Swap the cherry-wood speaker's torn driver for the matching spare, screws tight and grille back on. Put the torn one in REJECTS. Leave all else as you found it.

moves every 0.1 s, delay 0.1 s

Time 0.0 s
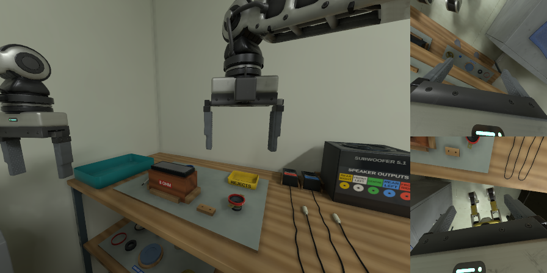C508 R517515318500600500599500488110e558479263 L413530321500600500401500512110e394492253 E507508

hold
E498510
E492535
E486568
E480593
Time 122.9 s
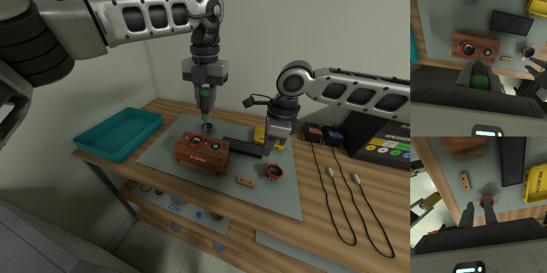C540 R547578328501600501536499593023e607528288 L499551346501600501591500459029e442504303 E500540

L500506499498439500500
L500506499498440500500
L500506499498440500500
L500506499499439499500
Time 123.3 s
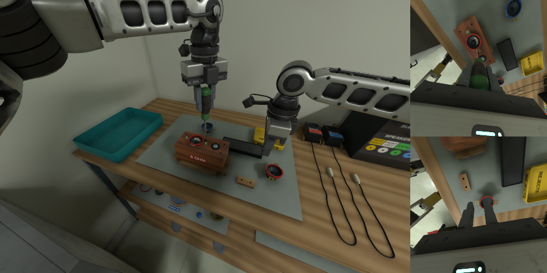C540 R547578328501600501536499593023e607528288 L499551346500600501589499546029e442501302 E500540

L500506499499439499500
L500506499499439499500e502491495
L501506499499443500500e503491495
L501506500499464500500e502495497
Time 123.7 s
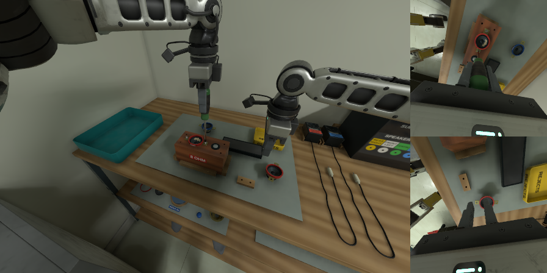C540 R547578328501600501536499593023e607528288 L498551346501600501509499600029e442497300 E500540

hold
hold
hold
L501500500500500500500
L501496500500506500500
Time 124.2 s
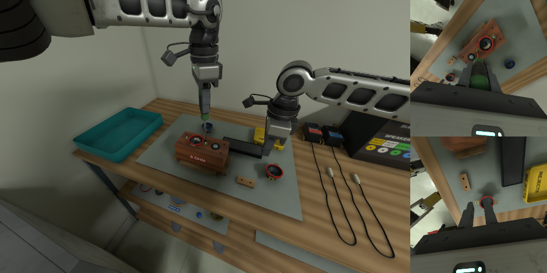C540 R547578328501600501536499593023e607528288 L498551346500600501478499598029e443496299 E500540

L501495501500525500500
L501497501500544499500
L500499501500555500500
L500500501500559500500
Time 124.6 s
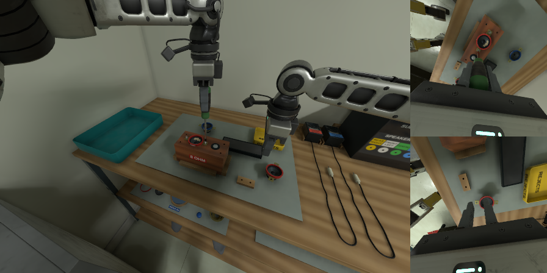C540 R547578328501600500536499593023e607527288 L499550346501600500514500599029e443497300 E500540

L501500500500560500500
L501500500501560500500
L501500500501559500500
L501500499500559500500
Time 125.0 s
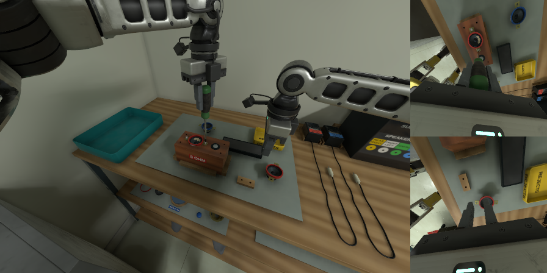C540 R547578327501600500536499593023e607527288 L499550346501600500586500551029e442501302 E500540

L501500499500560500500
L501500499500560500500
L501500499500560500500
L501500499501560500500
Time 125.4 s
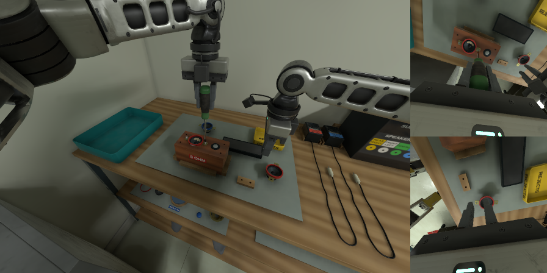C540 R547578327501600500536499593023e607527288 L499550346500600499594500465029e442505303 E500540

L500500499501560500500e499502501
L500500499500559500500
L500500499500559500500
L500500499500560500500
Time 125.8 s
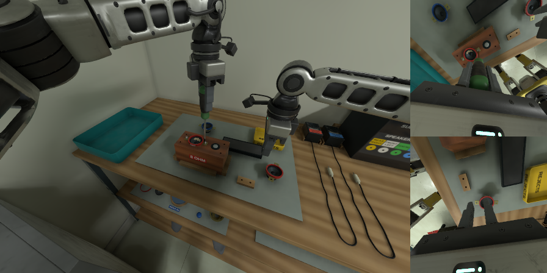C540 R547578327501600500536499593023e607528288 L500550345499600500531500405029e442506304 E500540

L499500499500560500500
L499500499500560500500
L499500499500560500500
L499500500500560500500
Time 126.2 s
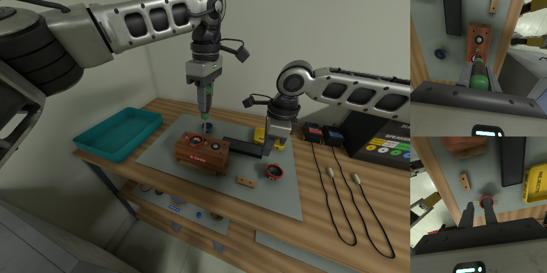C540 R547578327501600500536499593023e607528288 L499550345499600500445500417029e442509305 E500540

L498500500500559500500
L499500501500555500500
L500505500500535500500
L500509500500509500500
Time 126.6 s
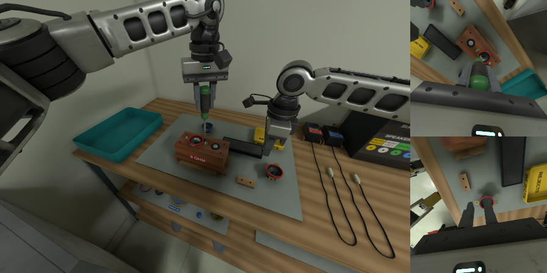C540 R547578327501600500536499593023e607528288 L499550345500600500401500488029e441511305 E500540

L500507500500477500500
L501507500500453501500e500496498
L501506501499442501500
L500506501499439501500
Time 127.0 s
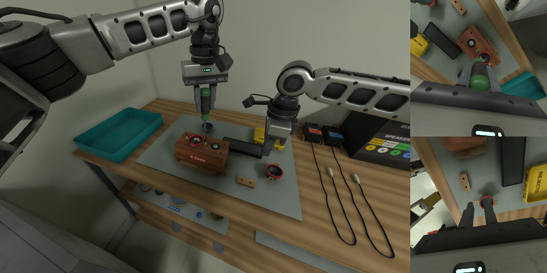C540 R547578328501600501536499593023e607528288 L499551345500600501406500465029e441511306 E500540

L500506501499439501500
L500506501499439501500
L500506501499439501500
L499506500499439501500
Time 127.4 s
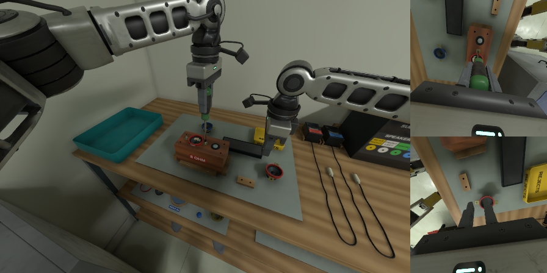C540 R547578328501600500536499593023e607528288 L500551345500600500458500409029e441509305 E500540

L499506500499439501500
L499506501498439501500
L499506501498439501500
L499506500498439501500e502494498
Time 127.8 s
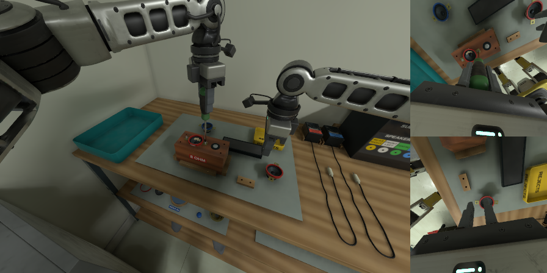C540 R547578328501600501536499593023e607527288 L500551346500600501555500416029e442507304 E500540

L499506500498439500500e500493497
L499506499498439500500
L499506499498439500500
L500506499498439500500
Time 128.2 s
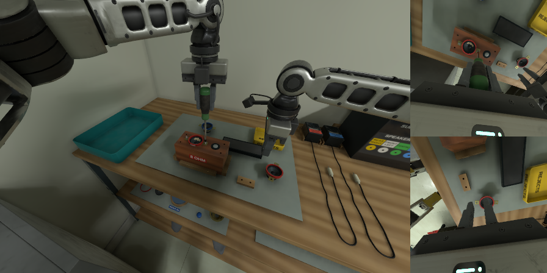C540 R547578328501600501536499593023e607528288 L499551346501600501600499491029e442504303 E500540

L500506499498439500500
L500506499498439500500
L500506499498439499500
L500505499499439499500
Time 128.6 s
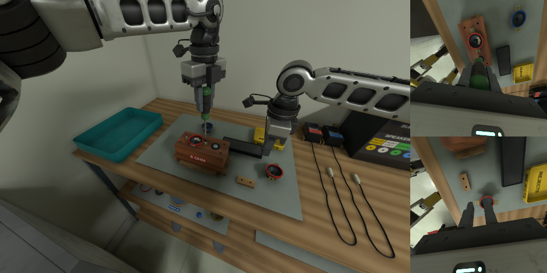C540 R547578328501600501536499593023e607528288 L499551346500600501569499572029e442501302 E500540

L500505499499440499500
L500505499499444499500
L501505499499464500500
L501505500499486500500
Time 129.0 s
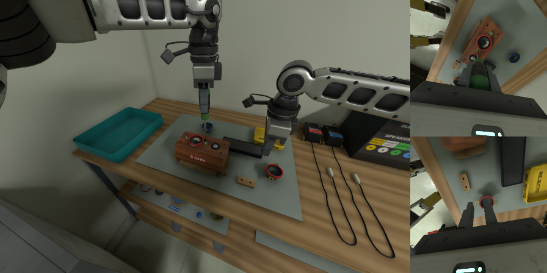C540 R547578328501600501536499593023e607527288 L498551346500600501489499599029e442498300 E500540

hold
hold
R489496504 L501501500
R477493509 L499495501
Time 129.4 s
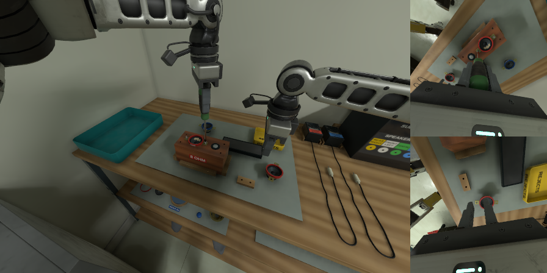C540 R547578328501600501536499593023e607527288 L498551346500600501478499597029e443497300 E500540

R465492514 L490487504
R458494517e464494525 L479482507
R453496518e458493525 L467486511
R452499518e456495522 L458492515
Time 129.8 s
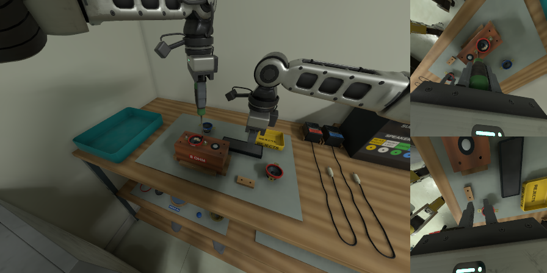C540 R533575333501600500536499593023e595526297 L494547347500600500477500597029e440496299 E500540

R452501518 L454495516e475499495
R453503518 L453495516
R456506517 L454495516
R462510515 L454496517
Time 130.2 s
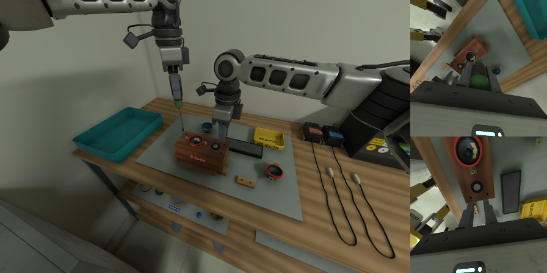C540 R512575341501600500536500593023e574524305 L475544354501600500477500597029e430496297 E500540

R475513510 L454495517
R488514505 L455495515
R496508502 L464496512
R499503501 L475497509
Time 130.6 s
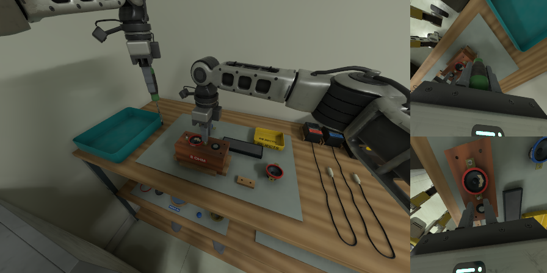C540 R500580345501600500536500593023e561527308 L455542361501600500477500597029e423498297 E500540

L487498505
L496499501501500500500
L500500500
hold
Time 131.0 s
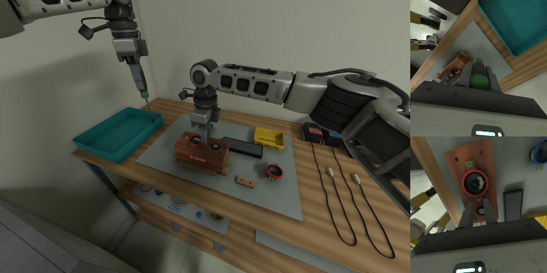C540 R500581345501600500536499593023e561528308 L448541363501600500477500597029e422499297 E500540

hold
hold
R501506500
R502511500500500501500
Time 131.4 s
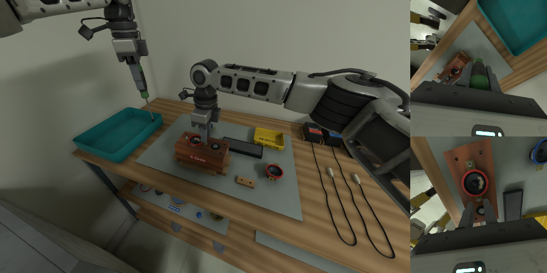C540 R500581345501600500536499593023e561528308 L448541363501600501477500597029e422499297 E500540

R502513500
R501510500
R499506499
R500502500
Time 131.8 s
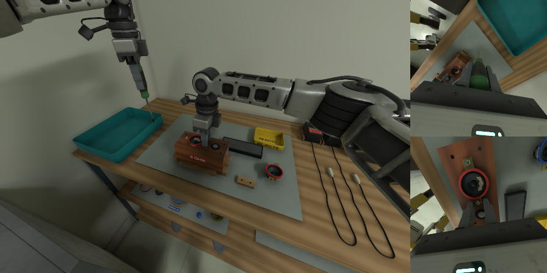C540 R501585345500600500536500593023e562530308 L448541363501600501477500597029e422499297 E500540

hold
R500500500500500500478
hold
hold
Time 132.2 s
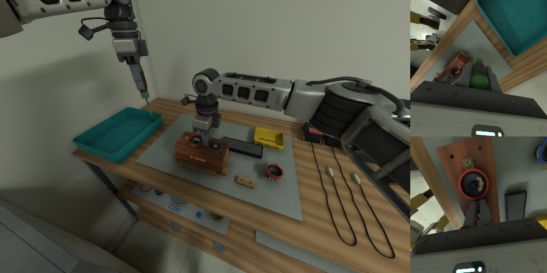C540 R501586345500600500536500593008e562531308 L448541363501600501477500597029e422499297 E500540

hold
R500499500
R500496500
R500493500
R500495500
hold
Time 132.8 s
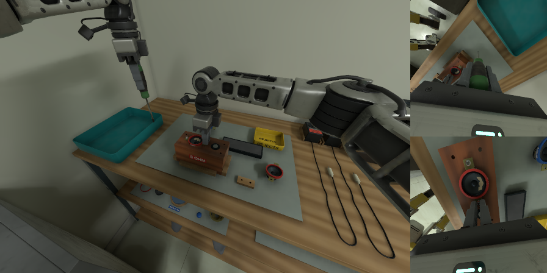C540 R501584345500600500536500593008e562530308 L448541363501600501477500597029e422499297 E500540

R500500500
hold
hold
R505490496
R513481491
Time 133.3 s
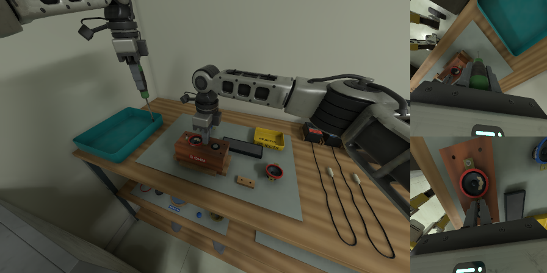C540 R501584345500600500536500593008e562530308 L448541363501600501477500597029e422499297 E500540

R526482482e532488494
R537489475e543491490
R543498471e547496486
R544505470e548502482
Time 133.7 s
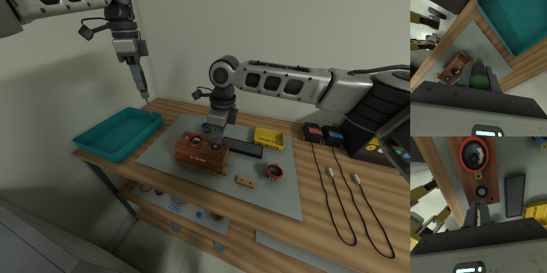C540 R513577337500600501536499593008e575526305 L448541363501600501477500597029e422499297 E500540

R542512470499500499500
R541519471
R537528474
R531535478
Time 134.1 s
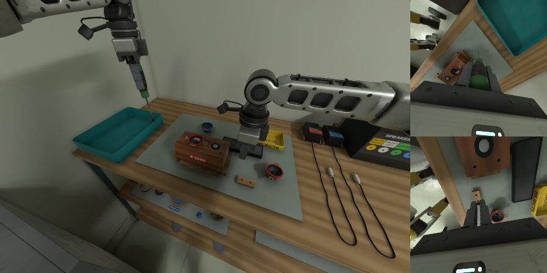C540 R529582326500600501536499593008e595528297 L448541363501600501477500597029e422499297 E500540

R522540485
R514540491
R507532495
R502521498
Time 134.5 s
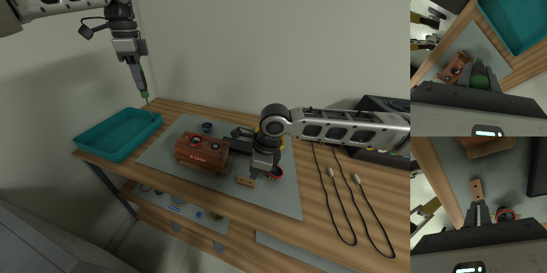C540 R540600318501600500536500593008e605536289 L448541363501600501477500597029e422499297 E500540

R500511500
hold
hold
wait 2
R500503501
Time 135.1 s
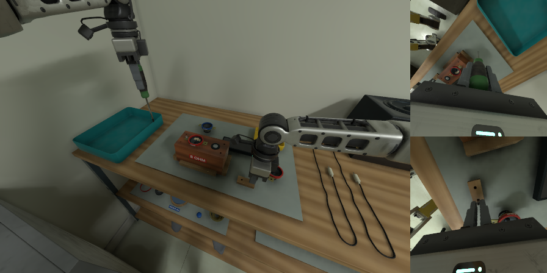C540 R540604318501600500536500593008e605539289 L448541363501600501477500597029e422499297 E500540

R500508501
R500510500e499500501
R500508500501499500500
R500504500
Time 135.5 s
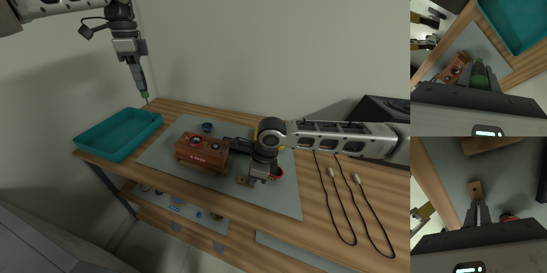C540 R540607318501600500535499593008e605539289 L448541363501600501477500597029e422499297 E500540

R500501499500500500500
R500500500
hold
hold
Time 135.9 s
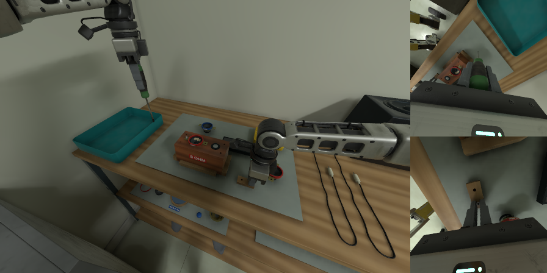C540 R540608319501600501535499594008e605539289 L448541363501600501477500597029e422499297 E500540

hold
R500500500500500500514
hold
hold
hold
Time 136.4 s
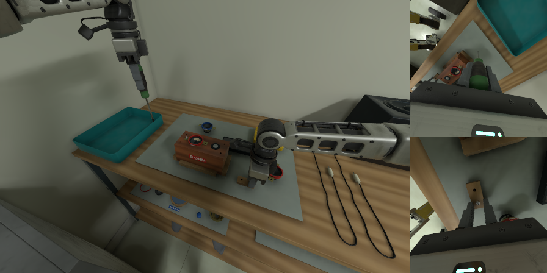C540 R540608319501600501535499594022e605539289 L448541363501600501477500597029e422499297 E500540

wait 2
R499488500
R498474501
R493462504
R486457508
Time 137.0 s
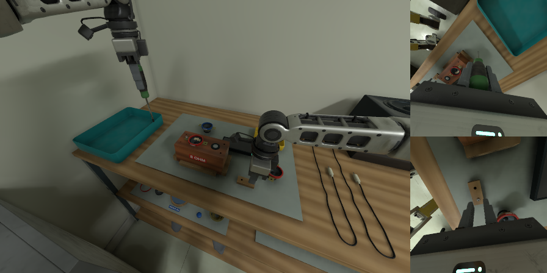C540 R539601319501600501535499594022e605537290 L448541363501600501477500597029e422499297 E500540

R477458514
R470463518
R464470521
R461476523e461485521
